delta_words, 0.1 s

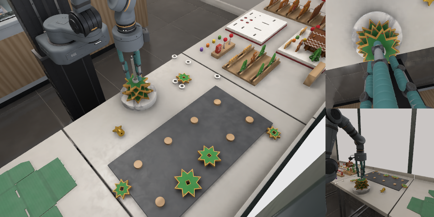R -132 587 670, 0 100 0, -27 0 -96, 40. Base. Camera 725, -3 77 64, 100 3 0

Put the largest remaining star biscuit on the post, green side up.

R left 1 up 50 tipaway 0 B500500500
